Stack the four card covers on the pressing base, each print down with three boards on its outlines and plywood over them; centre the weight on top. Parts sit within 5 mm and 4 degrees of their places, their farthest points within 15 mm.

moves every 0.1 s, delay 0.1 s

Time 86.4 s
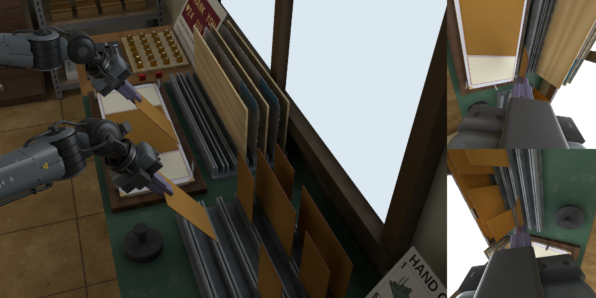C540 R471698460555582517422557475001e391632379 L444699548554582517578443525001e328638515

B497567500
B497565500
B498563499
B498559499
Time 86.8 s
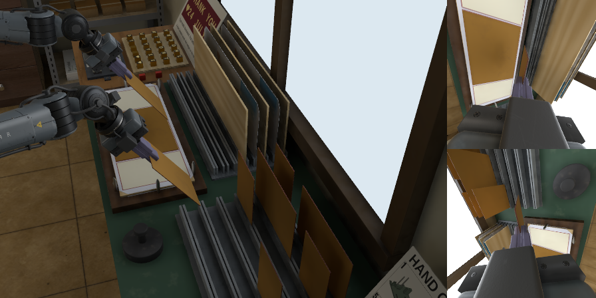C540 R461699489555582517422557475001e381632408 L434699576554582517578443525001e318638543

B498554499
B498548499
B499542500
B499535500
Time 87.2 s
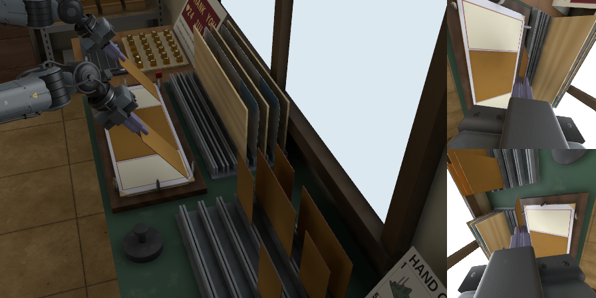C540 R453699512555582517422557476001e372632431 L426699599554582517578443525001e310638567

B499528500
B499521500
B499513500
hold
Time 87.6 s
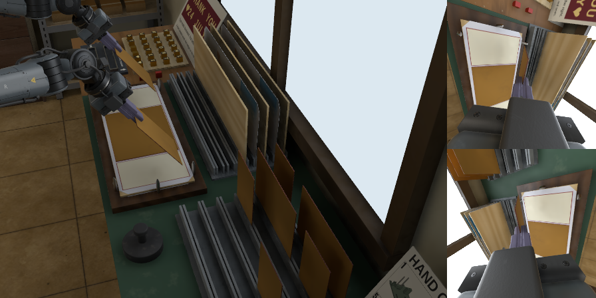C540 R449699524555582517422557476001e368632443 L422699612554582517578443525001e306638579

hold
hold
hold
hold
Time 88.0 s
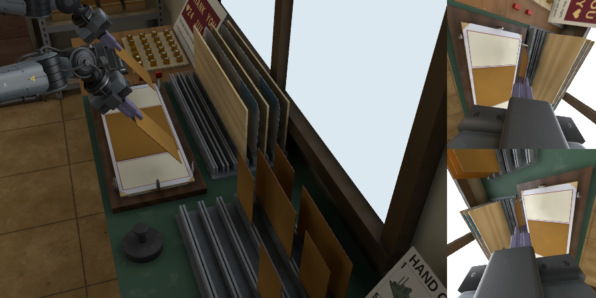C540 R448698525555582516422557476001e367632444 L421699612555582517578443525001e306638580

hold
R499506500501500497500 L498506500501500497500
R497514501502500494500 L496513500502500494500
R494522501503500491500 L493521499503500491500
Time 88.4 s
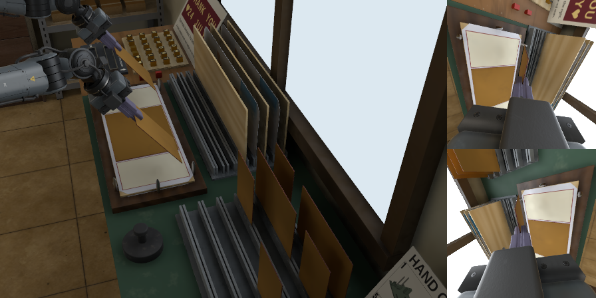C540 R448699525556581517423559476001e367632444 L421699612556581517577441524001e305638580

R494526502504499489500 L493525499503500489500
R493528502504499488500 L491528500503500488500
R493528502504500487500e493507515 L491528500504500487500
R493528502503500487500e494508518 L491527499504500487500
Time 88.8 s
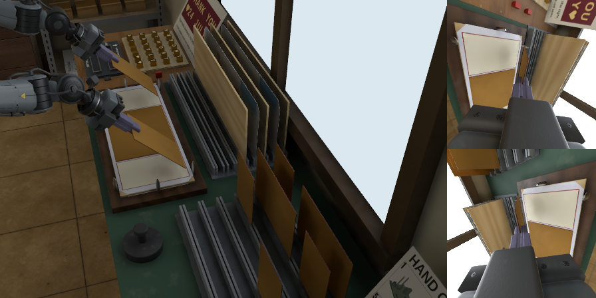C540 R446711526568570522433571479001e364633447 L418710612568571521567429521001e300637579

R494526502503500489500e494508521 L493525499503500489500
R496520501502500494500 L496519500502500493500
R499514501501500497523 L499514501501499497523
R500508500 L501508500
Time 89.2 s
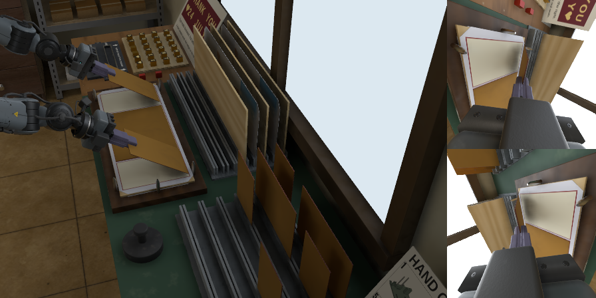C540 R443722526578558525445581482001e362637455 L415721612578558524555418518001e300637582

hold
hold
hold
hold
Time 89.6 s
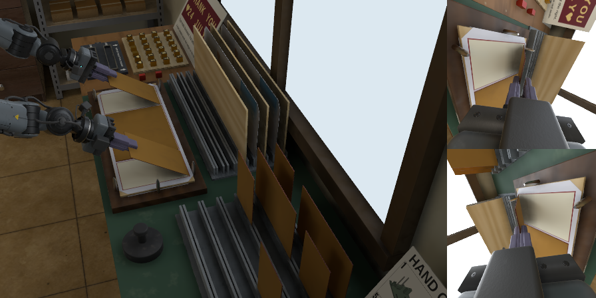C540 R443724527578557525446582483009e362637457 L415723612578557525554418518019e302637582

hold
hold
R500501500 L499501500
R496506498 L496506498
R491512497 L491513497
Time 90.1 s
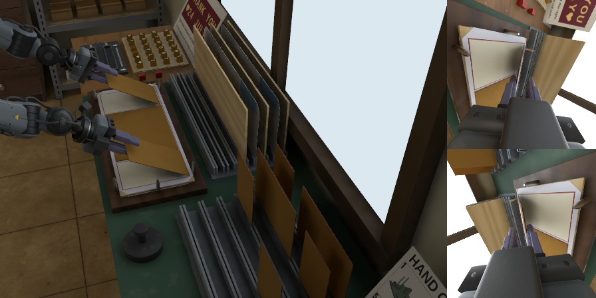C540 R443724526578557525446582483024e362637457 L415724612578557525555418518024e301637582

R486520496 L487521496
R484526496 L485526496
R486527496 L487527497
R489524496 L490525497
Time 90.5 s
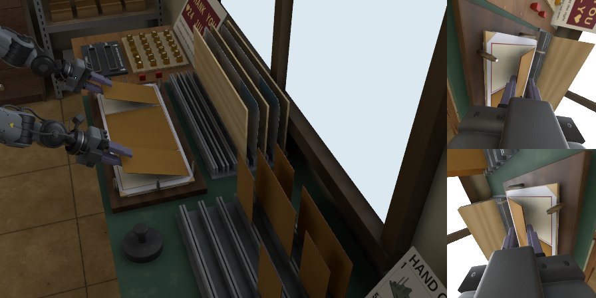C540 R437734524578557525446582483024e359638461 L409734610578557525555418518024e303638582

R491518497 L492520497
R490513497 L491513497
R488504496 L489504497
R487495496e495498486 L487495496
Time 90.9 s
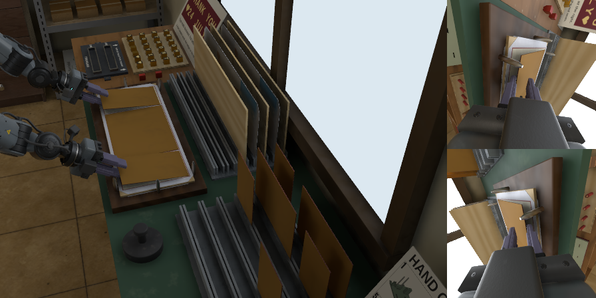C540 R432741523578557525446582483024e358640468 L405741609578557525554418518024e307639584

R490481496e495495473 L489482496
R495469497500500501500 L495470498500501501500
R504467499499500505500 L503467505499500504500e476493497
R515470500497500509500 L511470512497500508500
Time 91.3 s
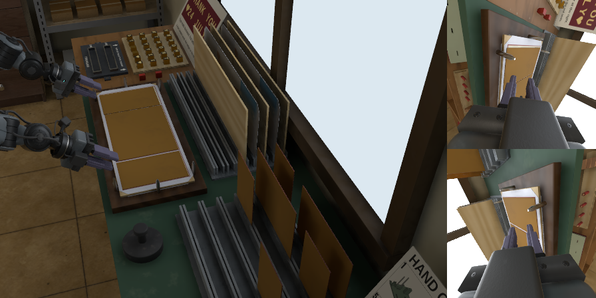C540 R428731521577559525444581483024e355638458 L401732608577559524556419518024e297636581

R526474501496500513500 L522473518496500513500
R531479500495500516500 L527478522495500516500
R533481500495500517500 L529481524495500517500
R533481501495500517500e526495497 L528481525495500517500
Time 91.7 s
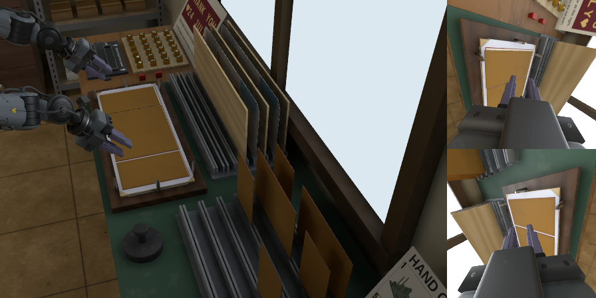C540 R440721522563575520428566477024e362634447 L411720616563575520571434523024e297637583

R532480501495500517500 L528480524495500518500
R533479499495500518500 L528480524494500518500
R532480499495500518500 L527480524494500518500
R531480500494500518500 L526480524495500518503
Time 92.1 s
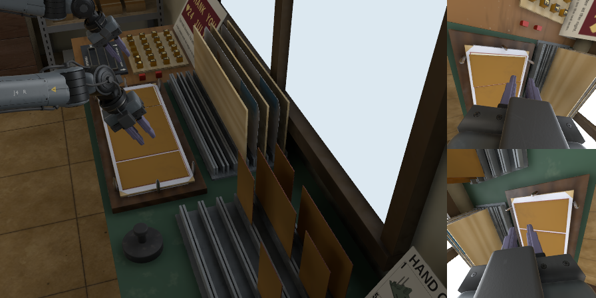C540 R455711521541590513414543473024e372634450 L423712627541590513586457528024e315640590

R531480501494500518500 L527479523495500518500
R531480500495500518500 L527480523494500518500
R529480501495500517500 L526480522494500517500
R525481502495500516500 L523480520495500515500
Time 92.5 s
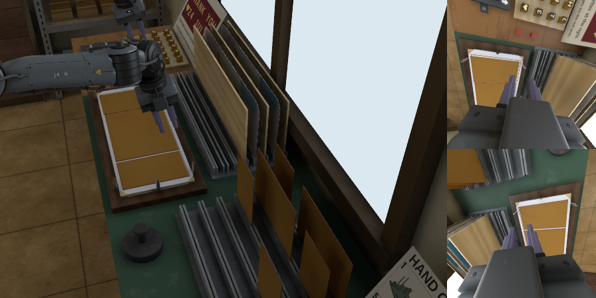C540 R469702521516599505406517471024e383635472 L435702638516599505594484530027e339638602

R518486502497500512500 L517485516497500511500
R512491501498499508500 L511491510498500507500
R504497499 L503497503499500504500
R502499500499500501500
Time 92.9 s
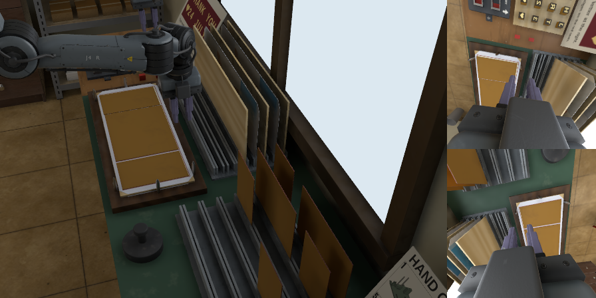C540 R476697522500600500405500470024e398629486 L442697644501600500595499530027e357630611

hold
hold
R500500500
hold
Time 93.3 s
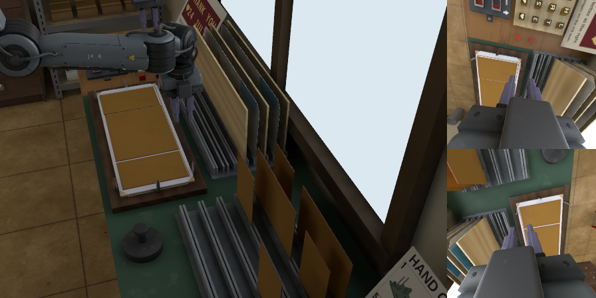C540 R476697522500600500405500470024e399628487 L442697644500600500595500530027e358629611

L500500499
hold
L500501499
hold
hold
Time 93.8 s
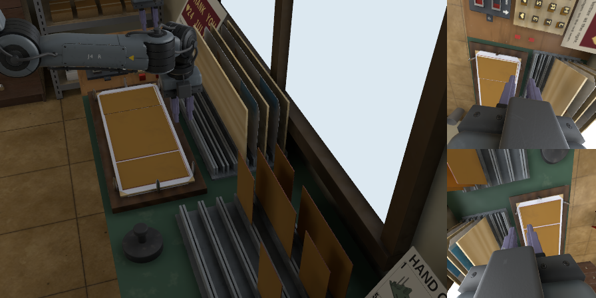C540 R476697522500600500404500470024e399628487 L442697644500600500595500530027e358630611

hold
L498505496500500500497
L495511491500500500493
L490521485
L487528480500500500490
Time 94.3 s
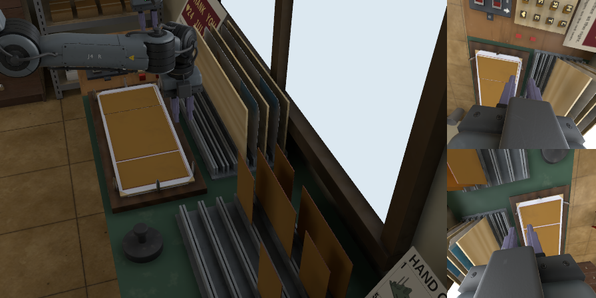C540 R476697522500600500404500470024e399628487 L441699642500600500595500530024e357630610

L484534475
L483536473500500500495
L483537473
L484537474
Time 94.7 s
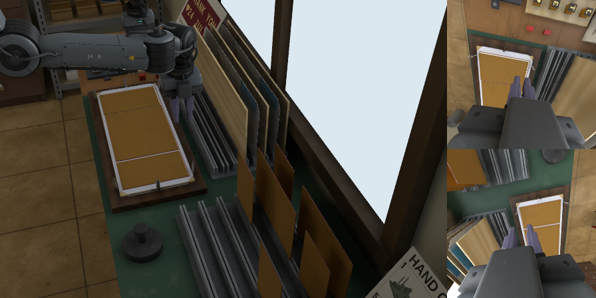C540 R476697522500600500404500470024e399628487 L434713631500600500595500531009e351634605

L483537473
L483536474500500500491e493503493
L486536478
L490536485
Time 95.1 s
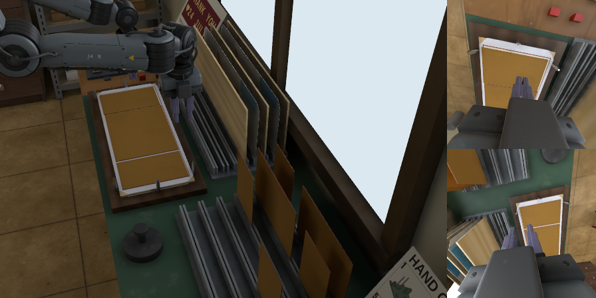C540 R476697522500600500404500470024e399628487 L427730619500600500595500531000e348635600

L496532491
L499525498
L500517501
L500510500
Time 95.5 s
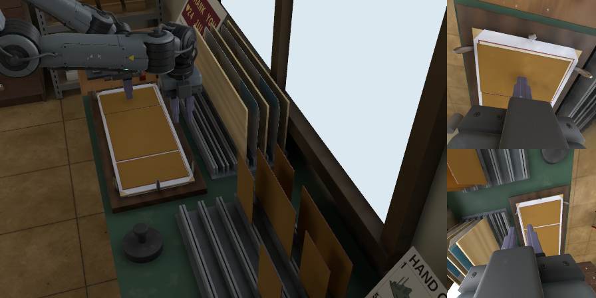C540 R476697522500600500404500470024e399628487 L424744615500600500595500531000e355632601

L501505501
L501502503
L501495504
L501486504500501499510
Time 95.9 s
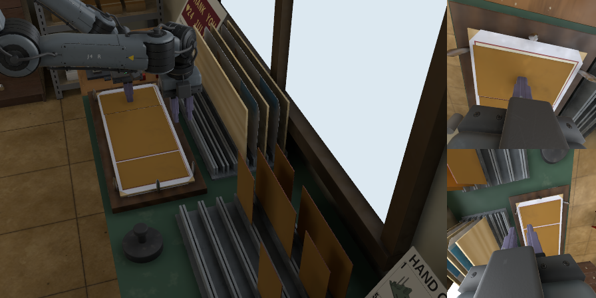C540 R476697522500600500405500470024e399628487 L424746615499600500595501531000e359630602

L501474504500501500506
L504464507500500500508
L510460515
L515459523500500500513
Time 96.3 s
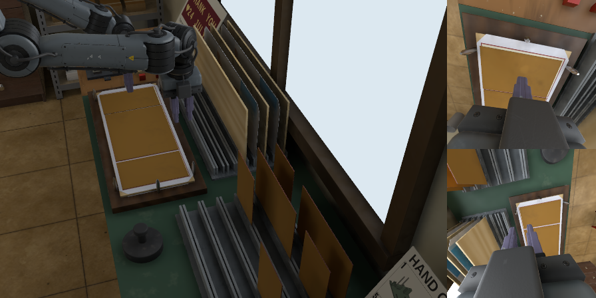C540 R476697522500600500404500470024e399628487 L425736617500600500595500530000e349635600

L518459528
L519460528500499500506
L518460528
L518460528500500501505
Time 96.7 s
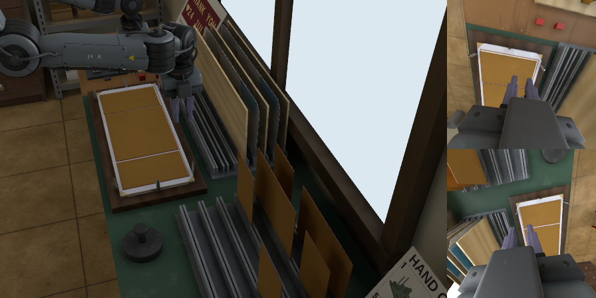C540 R476697522500600500404500470024e399628487 L432718629501600500595500530019e350634603

L518463526
L516466524
L511475518
L507484511
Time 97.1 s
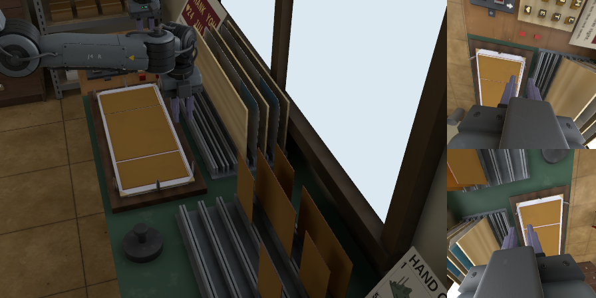C540 R476697522500600500404500470024e399628487 L440701640500600500595500531024e357631609

L504492505
L501498502500500500503
hold
hold
